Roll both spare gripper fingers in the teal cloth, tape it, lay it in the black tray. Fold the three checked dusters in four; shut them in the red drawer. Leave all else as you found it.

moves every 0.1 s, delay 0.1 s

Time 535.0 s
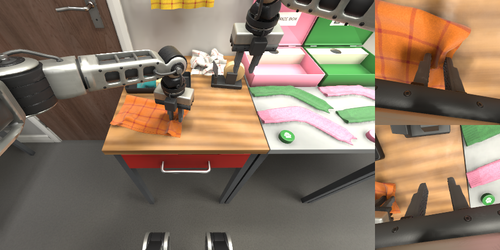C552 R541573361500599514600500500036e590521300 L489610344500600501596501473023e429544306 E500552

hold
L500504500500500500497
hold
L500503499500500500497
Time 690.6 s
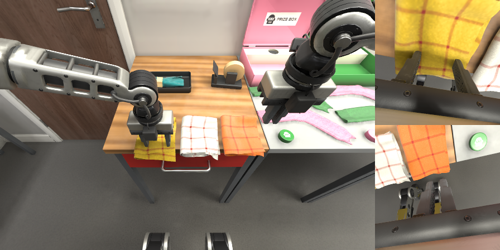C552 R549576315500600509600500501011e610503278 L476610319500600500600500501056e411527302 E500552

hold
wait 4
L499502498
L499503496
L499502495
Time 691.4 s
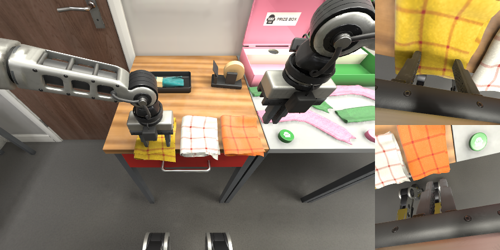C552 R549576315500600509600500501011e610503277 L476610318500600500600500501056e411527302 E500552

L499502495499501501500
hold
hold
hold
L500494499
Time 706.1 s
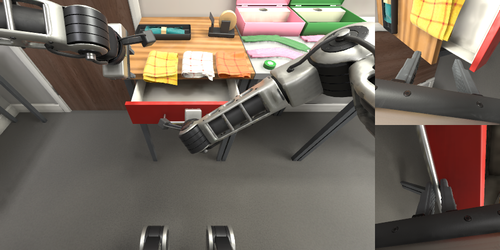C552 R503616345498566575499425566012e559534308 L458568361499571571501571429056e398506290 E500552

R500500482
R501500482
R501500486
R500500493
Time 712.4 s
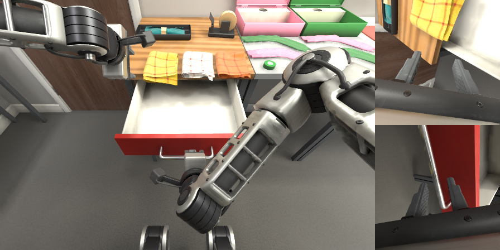C552 R503612307498567575499425567034e552542307 L458568361500571571501571429056e398506289 E500552

hold
R503490500498500500522 L500501501500500500524
R505480500497501500500 L501501501
R506477501496501500500 L502501500
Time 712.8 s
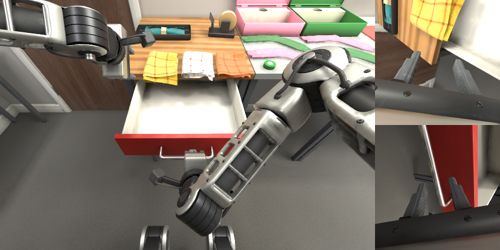C552 R503610307498567574499426567054e553541308 L458568361500571571501571429073e398506290 E500552

R506478501496500499500 L502501500
R506477501497500500500 L502501501
R506477501497500500500 L501501501
R508478503496500500500 L501502501
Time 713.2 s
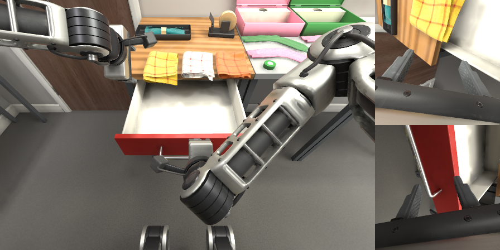C552 R506600307499571570500430571056e559533309 L458569361500571571500571429080e398507290 E500552

R510480506497500499500 L502503501
R514483513 L504503501
R517486519 L505504501501500501500
R519487524 L506505502
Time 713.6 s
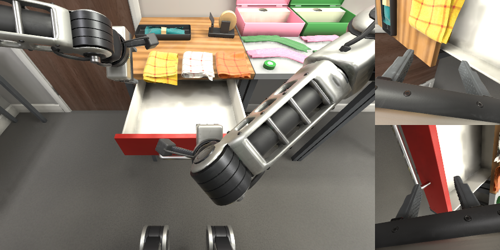C552 R510591310500574567499433574056e568525308 L459570362500571571501571429080e399507291 E500552

R521488526501500500500e533481488 L506506503e507500505
R522488527 L505506503e507500505
R522488527501500500500 L505506502
R522489528 L505506502
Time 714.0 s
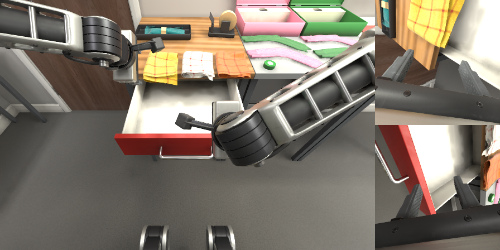C552 R519586321500574568499432574056e583517303 L462572363499570571500571430080e402507293 E500552

R522489528501501500500 L506506502501500500500
R520490527 L506506502
R518492527502500500500 L506506503
R516495527 L506507503
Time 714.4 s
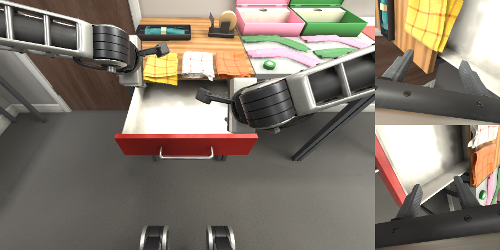C552 R528581333500573568500432573056e595513296 L464575364499570572500572430080e404509295 E500552

R513499526502500500500e509498493 L507507502501500499500
R510502526 L506507503
R507503526502500500500 L506508503501500500500
R507504525 L507509503
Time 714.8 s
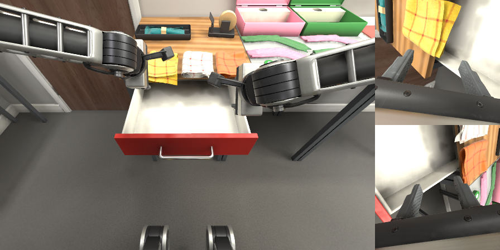C552 R534580346500571570500430571056e599513292 L467578365499569573501573431080e408512298 E500552

R508504525502500500500 L507509503501500500500
R508504526 L507508503
R508504526502500500500 L507508503501500500500
R507503525e498500502 L506508503
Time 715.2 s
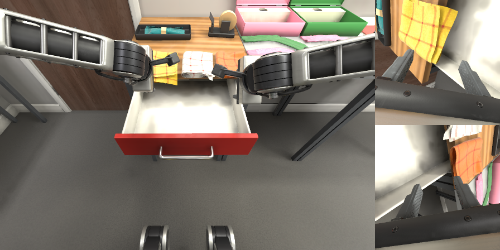C552 R537582356500569572500428569056e599515293 L470581366499568573501573432080e410514300 E500552

R507503525502500500500e496499503 L506508503
R507503526 L507508503501500500500
R507504524501500500500 L507508503
R505502514
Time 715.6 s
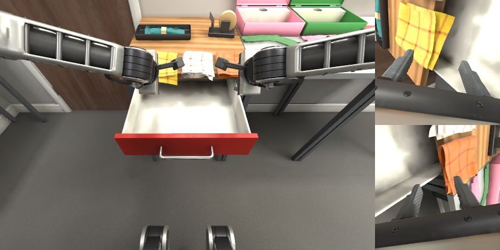C552 R541583367500568574500426568056e597515294 L473585368499567574500574433080e413516302 E500552

L501501501
R500499500
hold
hold
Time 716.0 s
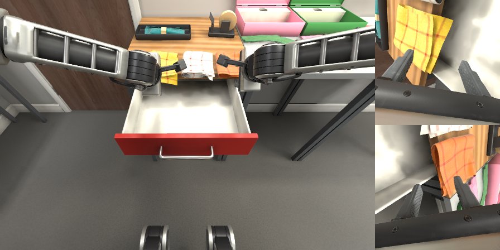C552 R542584370500567574499426567056e597516295 L474586368499567574500574433080e414517302 E500552

R500502504501500500500 L500504502503500500504
R500504507 L500508504507500500500e502508502
R500505508501499501500 L499511505508500500500e505509503
R500503508 L500510506508500500500e502512502
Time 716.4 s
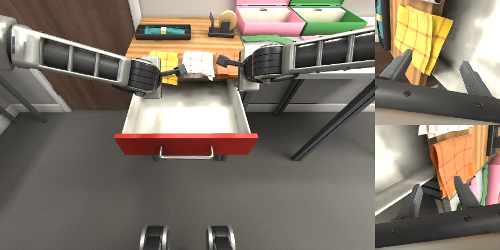C552 R542585372500567574499426567056e596517295 L474589369499562578500578438084e415520303 E500552

R501503508501500500500 L501509506508500500500e502515502
R500503508502500500500 L500507508507500500500e503513502
R500504507 L500506511504500500500e505507502
R500503507 L500504513
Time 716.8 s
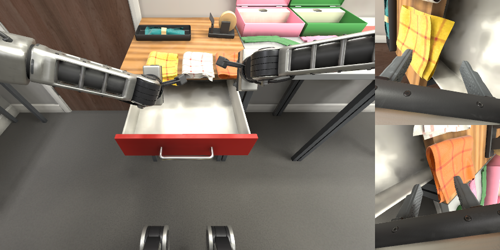C552 R542587376499565576500424565056e595519296 L474593373499554584500584446084e416525304 E500552

R500503507 L499501516
R499502506501500500500 L500500517
R500504506 L500501517
R500504507 L500501517
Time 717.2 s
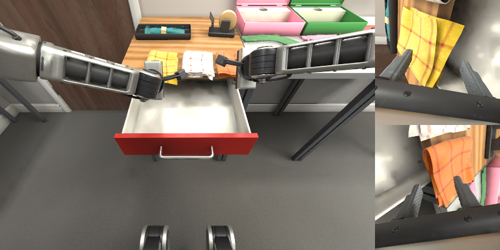C552 R542588379499564576500424564056e594520297 L474593380499553585500585447084e419526305 E500552

R500503507 L500500516
R500502505501500500500 L500498514
R500502504 L500495509
R500502504 L500492504
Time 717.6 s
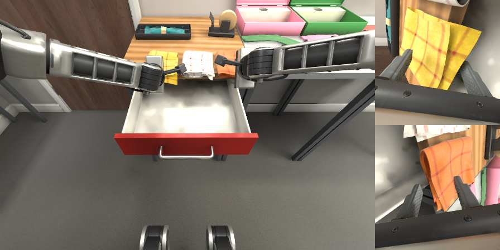C552 R542589381499564577500423564056e593521298 L474592386499553585500585447084e422527306 E500552

R500502504 L500490501
R500502503 L500489500
R500501503 L500488499
R500501503 L499489499
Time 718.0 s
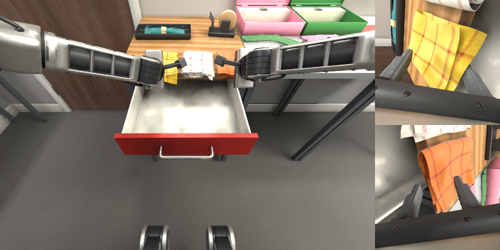C552 R542590383499564577500423564056e592522299 L474588387499553585500585447084e421525305 E500552

L499493499
hold
hold
hold
R500500500500500500492 L501503498500500500492
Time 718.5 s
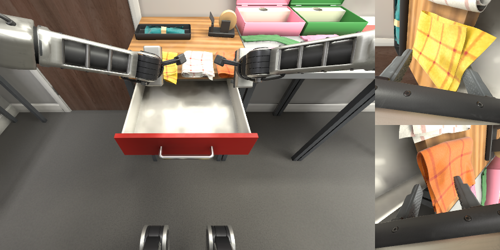C552 R542590384499564577500423564056e591522299 L473585386499553585501585447084e420523305 E500552

L501506496499500500500
R501500500499500499492 L501507495498500500492e503498501
L500507495e500500500
R500499500500500500492 L500506495499500500492e499503500
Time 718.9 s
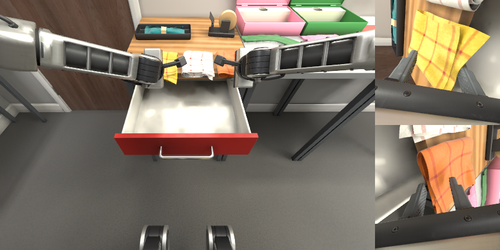C552 R542590383499564577499423564041e591522299 L474588385499554584500584446068e421523305 E500552

L499507496e500502500
R500500499500500500492 L500504498499500500492
hold
R500499500500500500492 L500499500500500500492
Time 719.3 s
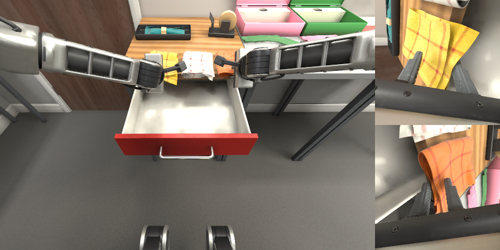C552 R542590383499564577499423564025e591522299 L474590383499556583500583444052e421524305 E500552

hold
R500500500500500500493 L500500500500500500492
hold
R500500500500500500496 L500500500500500500492
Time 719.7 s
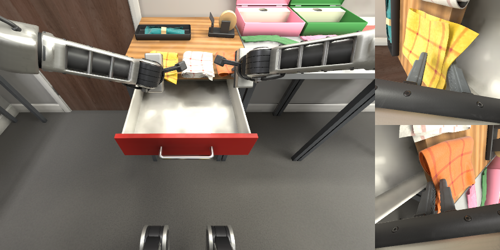C552 R542590383499564576499423564010e591522299 L474590383499556583500583444036e421524305 E500552

hold
R500502500500500500497 L500500500500500500492
hold
L500500500500500500492
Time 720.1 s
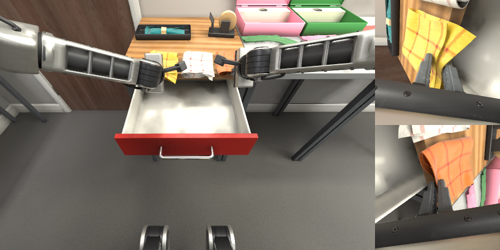C552 R542590384499564577499423564004e591522299 L474590383499556583500583444020e421524305 E500552

hold
L500501500500500500494
hold
hold
